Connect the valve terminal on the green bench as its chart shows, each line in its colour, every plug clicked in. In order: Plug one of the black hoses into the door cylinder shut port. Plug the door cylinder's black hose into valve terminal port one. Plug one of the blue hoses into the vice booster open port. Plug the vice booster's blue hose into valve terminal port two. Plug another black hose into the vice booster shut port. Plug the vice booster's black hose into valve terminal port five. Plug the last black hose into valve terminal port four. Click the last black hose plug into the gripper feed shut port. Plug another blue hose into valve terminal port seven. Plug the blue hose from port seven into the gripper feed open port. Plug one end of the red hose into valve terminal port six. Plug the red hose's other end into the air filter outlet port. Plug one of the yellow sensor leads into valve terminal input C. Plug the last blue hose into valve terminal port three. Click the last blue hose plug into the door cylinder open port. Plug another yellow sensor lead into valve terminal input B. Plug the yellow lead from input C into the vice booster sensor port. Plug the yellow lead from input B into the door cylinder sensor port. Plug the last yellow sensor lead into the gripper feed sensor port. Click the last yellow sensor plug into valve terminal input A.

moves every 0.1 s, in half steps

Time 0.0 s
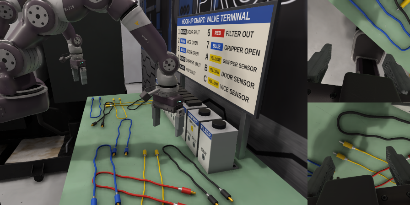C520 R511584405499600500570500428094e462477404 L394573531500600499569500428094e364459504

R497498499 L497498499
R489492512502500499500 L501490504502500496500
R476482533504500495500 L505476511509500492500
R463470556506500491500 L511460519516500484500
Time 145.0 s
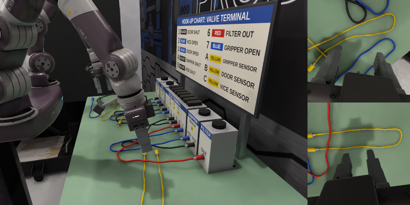C520 R492577367521598504515500401030e435470379 L435582513518597482430500429060e393468502

R399498447497506517500 L560512424486566490500
R398496446498506518500 L558516425486564490500
R398494446500506517500 L558520425484564491500
R398492446498506516500 L556524426484566494500
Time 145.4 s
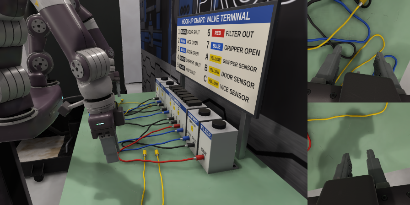C520 R471576355511599502511501401030e426466375 L448586497511593465405499469060e404474501

R399488447497506517500 L555528427482566495500
R403486449497504517500 L554528430483562497500
R420488460497504514500 L541524443486548497500
R442490471499504510500 L526516461492534498500
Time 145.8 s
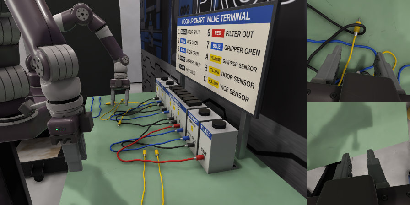C520 R454574345502600501507501400030e417463372 L458592484495589455400499509060e419484499

R467494486 L513508479494518499500
R487496495
hold
hold
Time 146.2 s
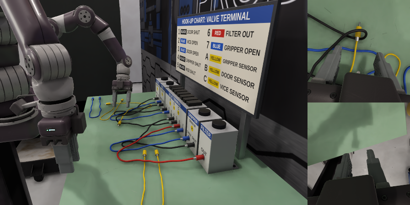C520 R452573344500600501507501400030e416463372 L459593482493589454401500514060e422487498

hold
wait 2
R497498502
hold
hold
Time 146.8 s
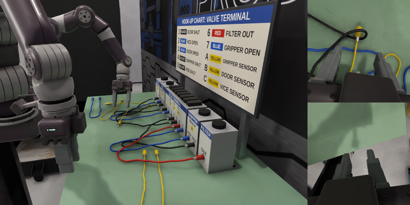C520 R452573344500600501507501400030e416463372 L459593482493589454401500514060e422487498

hold
L502498518508500497500
L508498538517498496500
L512500557528496495500
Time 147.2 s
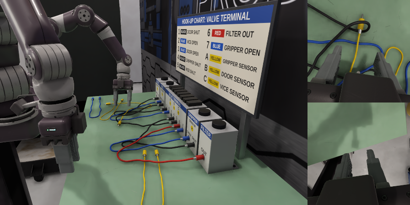C520 R452573344500600501507501400030e416463372 L460593487495592461401500513060e421486499

L514502568533494495500
L511500560528496495500
L509498545522498497500
L504498524513498498500
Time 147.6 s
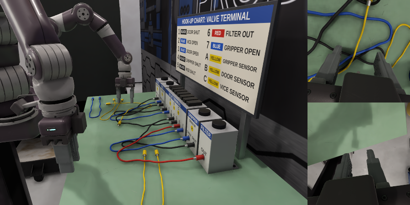C520 R452573344500600501507501400030e416463372 L463593498498598479401501511060e420484499

hold
hold
hold
hold
L496510491500502500462
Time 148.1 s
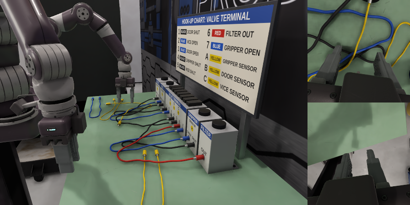C520 R452573344500600501507501400030e416463372 L463593499498598480401500510060e420484499

L497522478500506500500
L497536466500508500500
L495546460500508500500
L495554465500506500500
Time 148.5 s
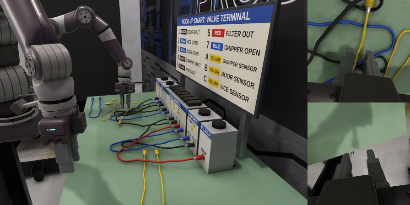C520 R452573344500600501507501400030e416463372 L463601492497598480401500515022e424488496

L498554475499504498500
L497542488
L496528498
L498514501
